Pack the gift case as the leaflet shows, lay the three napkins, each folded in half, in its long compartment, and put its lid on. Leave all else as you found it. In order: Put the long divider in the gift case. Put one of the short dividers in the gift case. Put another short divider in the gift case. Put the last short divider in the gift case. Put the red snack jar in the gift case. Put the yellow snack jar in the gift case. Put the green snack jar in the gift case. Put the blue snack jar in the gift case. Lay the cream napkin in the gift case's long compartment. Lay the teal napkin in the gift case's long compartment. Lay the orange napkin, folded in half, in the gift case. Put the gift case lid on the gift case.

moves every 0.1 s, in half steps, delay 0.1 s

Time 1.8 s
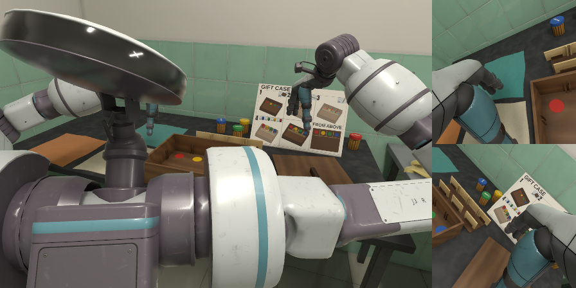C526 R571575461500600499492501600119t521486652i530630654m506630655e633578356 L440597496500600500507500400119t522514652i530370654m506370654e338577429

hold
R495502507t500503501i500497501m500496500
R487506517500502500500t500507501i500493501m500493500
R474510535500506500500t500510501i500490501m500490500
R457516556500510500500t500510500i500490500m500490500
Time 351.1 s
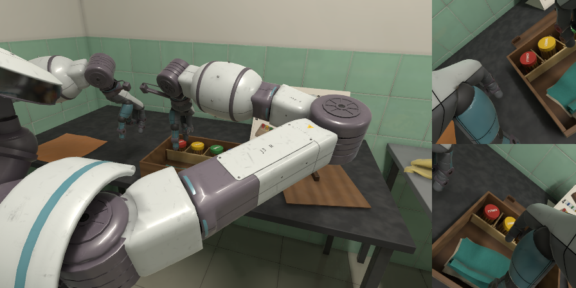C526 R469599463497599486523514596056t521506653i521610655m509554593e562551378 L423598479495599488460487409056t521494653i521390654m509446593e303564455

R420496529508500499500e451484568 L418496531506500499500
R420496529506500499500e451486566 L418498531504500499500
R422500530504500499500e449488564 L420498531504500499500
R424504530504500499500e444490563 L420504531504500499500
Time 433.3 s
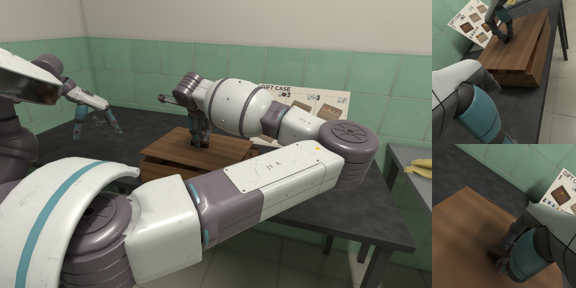C526 R486605472499600500534500594012t521545652i528577654m506576654e566563373 L400594466500600500407500463084t521514652i521373654m509446593e270573431

hold
hold
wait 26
Rt503532486i501477491
hold
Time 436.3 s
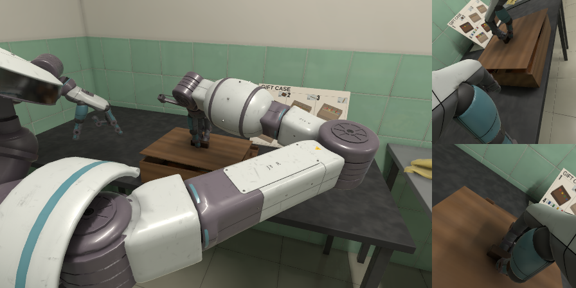C526 R486605472499600500534500594012t520545652i528577654m506577654e566563373 L400594466500600500407500463084t521514652i521373654m509446593e270573431

hold
hold
Ri500479491
hold
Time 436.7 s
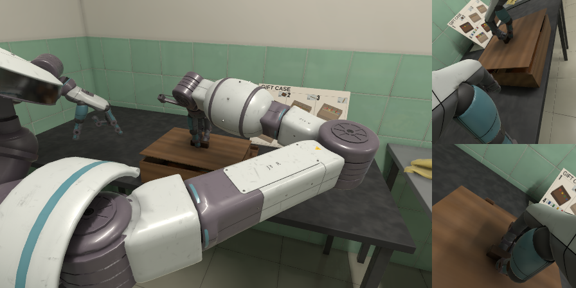C526 R486605472499600500534500594012t521545652i530576654m506577654e566563373 L400594466500600500407500463084t521514652i521373654m509446593e270573431

hold
hold
hold
hold
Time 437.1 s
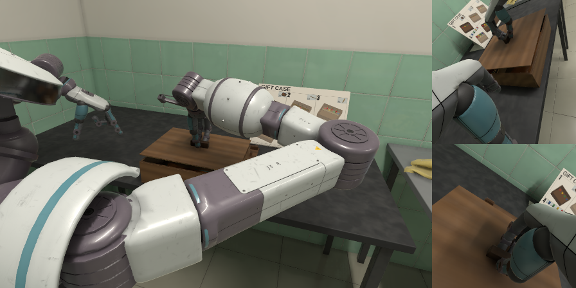C526 R486605472499600500534500594012t520545652i531576654m506578654e566563373 L400594466500600500407500463084t521514652i521373654m509446593e270573431

Rt504532486i498480492m500488495
hold
hold
hold
hold
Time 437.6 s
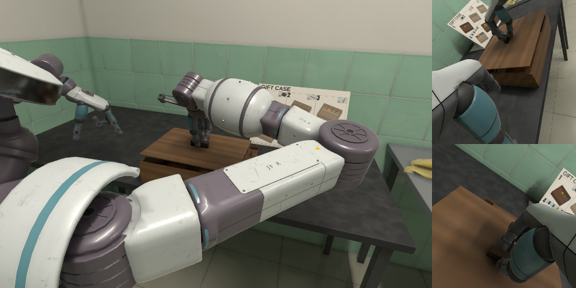C526 R486605472499600500534500594012t520545652i530576654m506577654e566563373 L400594466500600500407500463084t521514652i521373654m509446593e270573431

hold
hold
Rt505532486
hold
hold
hold
hold
hold
hold
hold
hold
Rt506532486
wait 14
Rt507532486
hold
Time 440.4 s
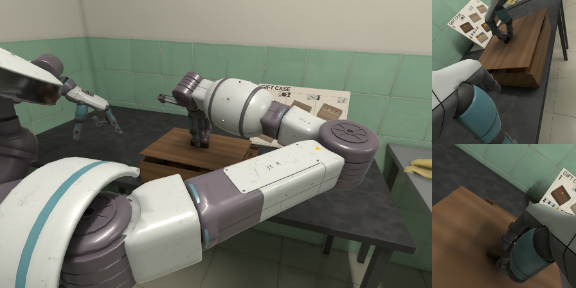C526 R486605472499600500534500594012t521545652i530576654m506577654e566563373 L400594466500600500407500463084t521514652i521373654m509446593e270573431

hold
hold
hold
hold
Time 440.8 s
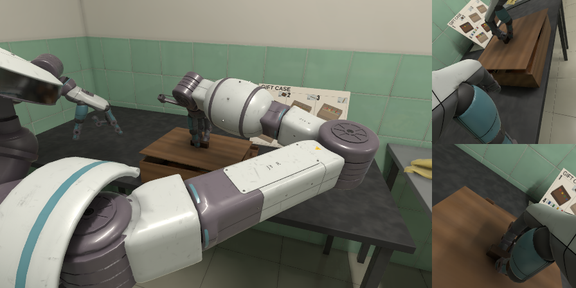C526 R486605472499600500534500594012t522544653i530576654m506577654e566563373 L400594466500600500407500463084t521514652i521373654m509446593e270573431

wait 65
R500500500500498498500
R500502502
R498506502502496498500
R498508500502496498500
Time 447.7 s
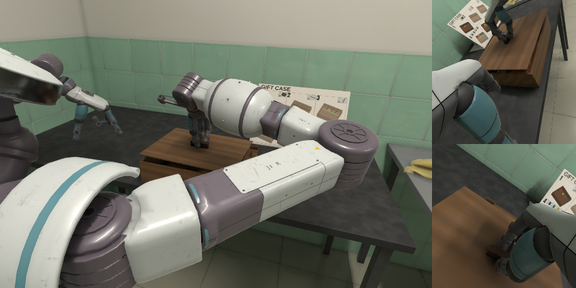C526 R486605473500600500533500594012t522544653i530576654m506577654e566563373 L400594466500600500407500463084t521514652i521373654m509446593e270573431

R498510500502496498500
R498508500502496498500
R498506502
R500504500500498500500
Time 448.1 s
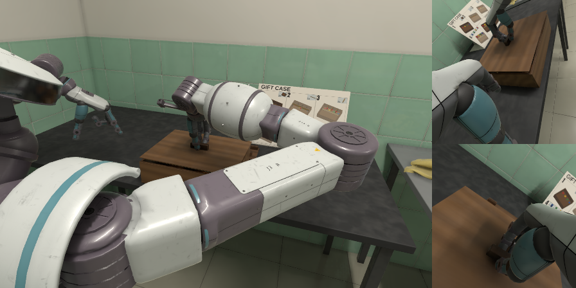C526 R486608473502600501530498595012t522544653i530576654m506576654e566564373 L400594466500600500407500463084t521514652i521373654m509446593e270573431

R500502500500498500500
hold
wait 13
R500500498t504532486i499478491
R500502498
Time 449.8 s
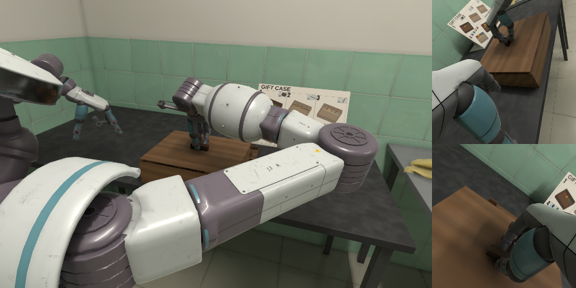C526 R486608473502600501529498596012t522544653i530576654m506576654e566565373 L400594466500600500407500463084t521514652i521373654m509446593e270573431

R500506500
R500506500
R500508500
R500508500
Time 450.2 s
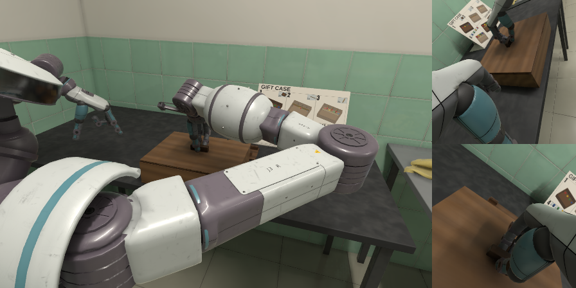C526 R486610473502600501529498596012t522544652i530576654m506577654e566565373 L400594466500600500407500463084t521514652i521373654m509446593e270573431

R500506500
L500500500
hold
hold
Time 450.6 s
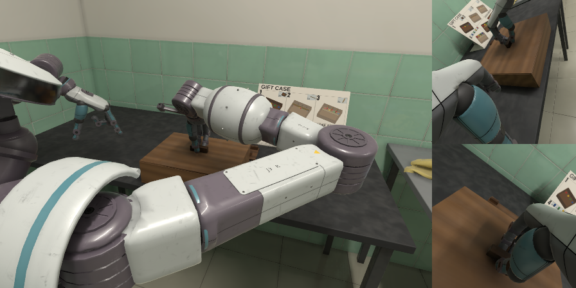C526 R486611473502600501529498596012t522544652i530576654m506576654e566566373 L400594466500600500407500463084t521514652i521373654m509446593e270573431

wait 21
R502502500
R502506500
R502508500
R502510500
R502514500
R502516500498500500500
hold
hold
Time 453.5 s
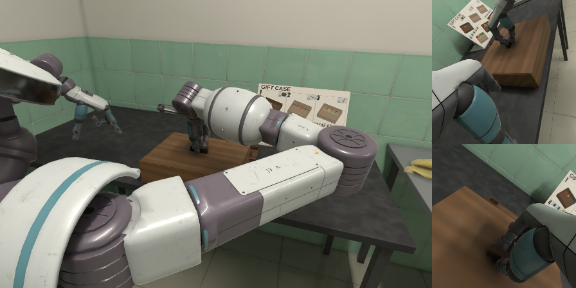C526 R486611473502600502529498596012t522545652i530576654m506576654e567566373 L400594465500600500407500463084t521514652i521373654m509446593e270573431

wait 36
R502520500
R502522500
R502524500
R502526500t504533485i499479492
R502530500
hold
R504532499
hold
hold
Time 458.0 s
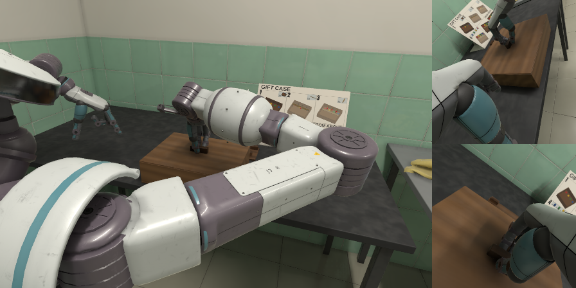C526 R486611473502600502529498596011t521545652i530577654m505577654e567567373 L399594465500600500407500463084t521514652i521373654m509446593e270573431

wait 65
R502524502e500500500
R502518502
R502512502
R502506500
